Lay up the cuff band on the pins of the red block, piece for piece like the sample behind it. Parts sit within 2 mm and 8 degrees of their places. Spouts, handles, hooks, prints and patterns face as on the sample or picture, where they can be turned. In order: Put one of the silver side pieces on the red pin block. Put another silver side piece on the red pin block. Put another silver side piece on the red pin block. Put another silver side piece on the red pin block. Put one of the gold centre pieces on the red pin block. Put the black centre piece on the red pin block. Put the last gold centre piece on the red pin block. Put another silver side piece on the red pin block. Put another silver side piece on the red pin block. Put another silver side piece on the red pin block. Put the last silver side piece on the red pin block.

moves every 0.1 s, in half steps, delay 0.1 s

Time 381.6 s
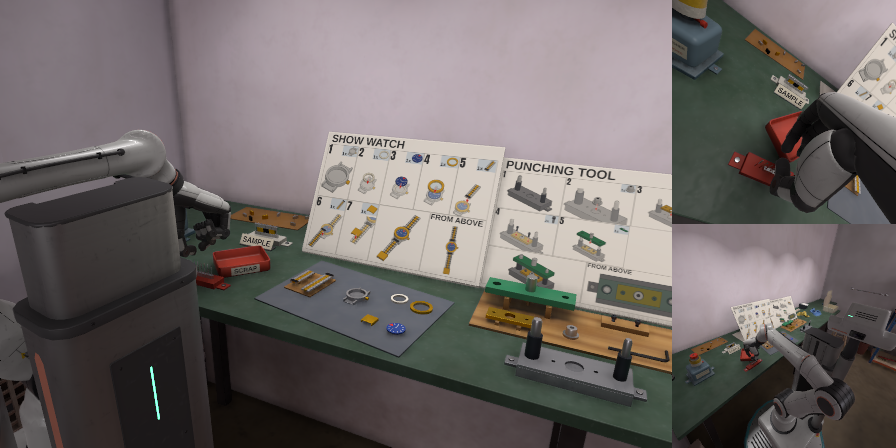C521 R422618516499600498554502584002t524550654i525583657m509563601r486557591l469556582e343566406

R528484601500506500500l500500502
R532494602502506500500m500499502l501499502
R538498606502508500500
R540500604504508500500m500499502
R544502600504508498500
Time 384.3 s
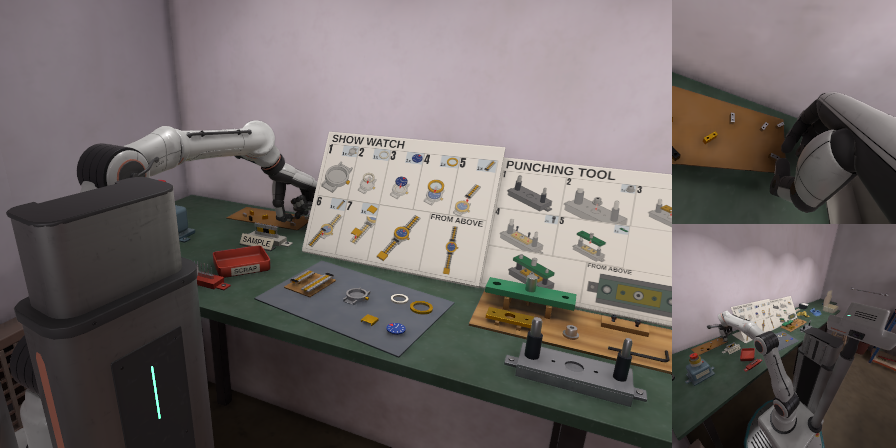C521 R469631597500600500573500569001t524550654i525583657m509562606r486557594l470556584e396562481

R498498498
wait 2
R498504504
R496510508500498500500t500503500i500497500
R496514508t500502499i500498499m499500499r500500499
R496510504502498500500t500502500i500498500m499500500r499500500
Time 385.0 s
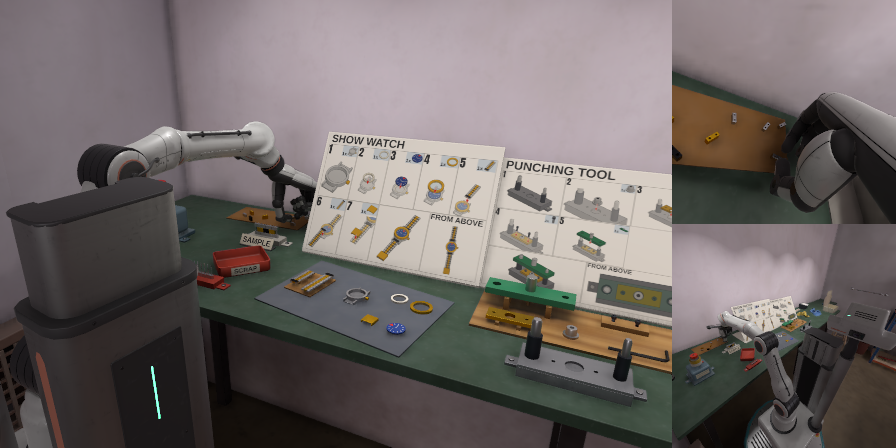C521 R469632597500600500572500569000t524551654i525583657m509562606r486557594l470556584e396563481

R498506500i500499500r500500499
Rt501503499i501497499m500500497r500501497l500500498
R498498500500500500500t500499500i500499500m500501500r501500500l501500500
R498498500t500502499i500497499m500500499r500500499l500500499
Rt500503501i500496501m500500502r500500502l500500501
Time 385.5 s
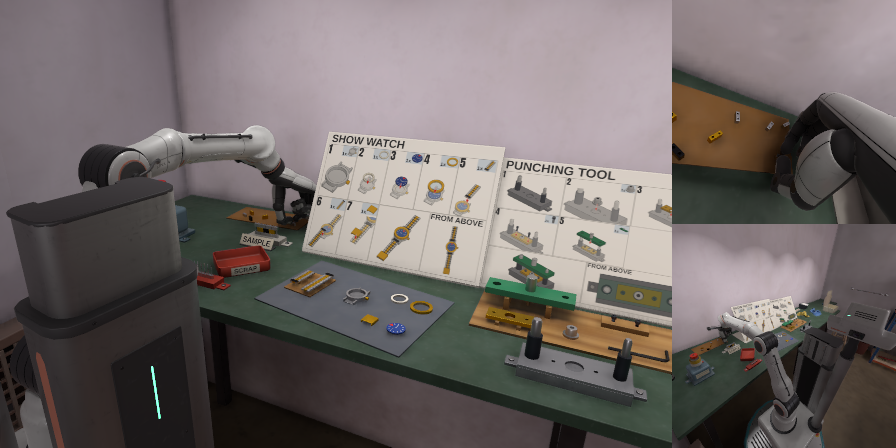C521 R468634598500600500572500570000t525554654i526580656m509562603r486557592l470556583e396563482

Rl500500501
Rt500503501i501496501
Rt500500499i500499499
Rt500502498i500497497m500500499r500500498l501500499
Rt501504497i501495496m500500495r500500496l501500496
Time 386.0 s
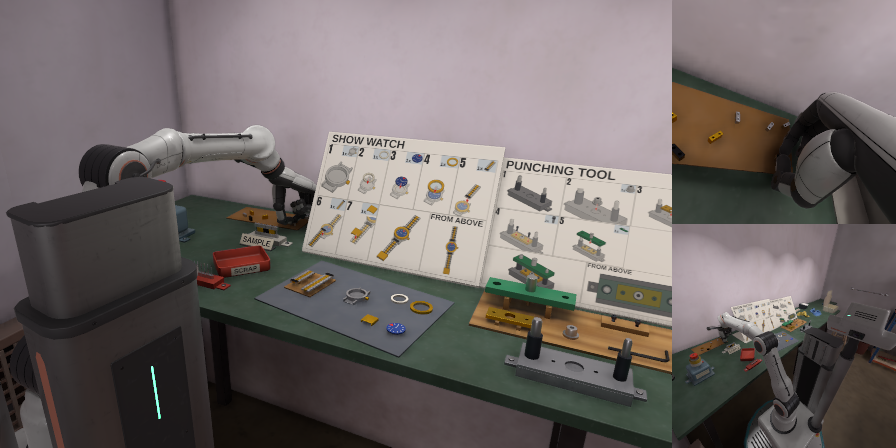C521 R468634598500600500572500570000t524556655i527577658m509561605r486557594l470555585e396563482

Rt501506497i501494497r500500496
Rm500500495r500500496l501501496
R498496498m500500496r500500496l501501496
R498482498m500500496r500500496
R498464496m500500496r500501496l500501497
